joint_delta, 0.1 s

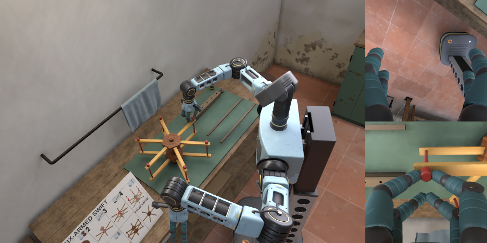R joints 92 60 -92 101 88 -89 -20, 494 -289 193, 5 -3 -100, 50 87 0, 11, tips 19 -13 131, 19 14 130, -19 6 129, -19 -6 128. L joints 2 121 14 98 -57 99 -76, 390 419 398, 0 0 -100, 0 -100 0, 112, tips 19 66 131, 19 -66 131, -19 -66 131, -19 66 131. Torso joints 701. Base. Camera 199 839 1404, 20 -65 -73, -98 -17 -11

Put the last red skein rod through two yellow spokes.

R499500499501499502500489t500503499i500495498m500497499r500503499 L500499500501499500500500
